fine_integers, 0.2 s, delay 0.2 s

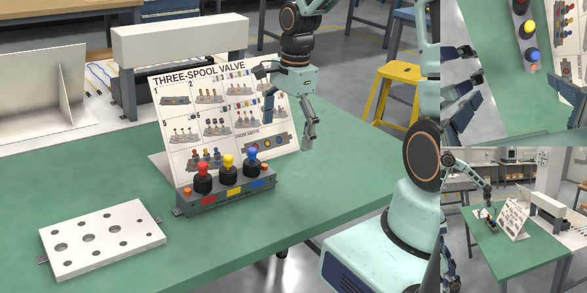R 448 -44 185, 0 2 -100, 100 -1 0, 138. Base. Camera -267 583 695, 74 -46 -50, -52 -86 2
44843,-4383,18456,-22226,-22036,-197,13800,0,0,0

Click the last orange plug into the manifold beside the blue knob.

done
